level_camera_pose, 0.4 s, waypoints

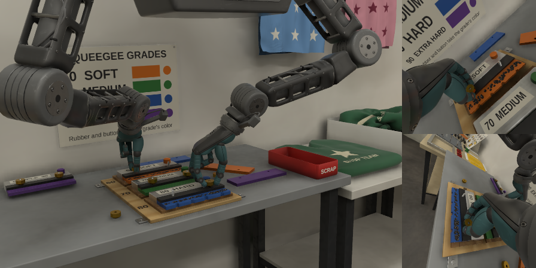R 11 334 1016, 0 100 0, -100 0 -6, 17, tips 15 30 124, 23 62 125, 6 63 125, -10 43 56. L -198 335 1161, 0 100 1, 32 1 -95, 17, tips 15 -30 124, 23 -63 125, 6 -61 125, -10 -43 56. Base. Camera 1236, -1 21 98, 100 3 0
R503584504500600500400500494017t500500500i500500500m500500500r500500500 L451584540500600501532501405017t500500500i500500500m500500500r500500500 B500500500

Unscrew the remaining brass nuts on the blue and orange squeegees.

R502584504500600500421500439002t500511497i499496499m500494498r500501499 L451584541501600500472500404030t500507500i500493500m500491500r500501503
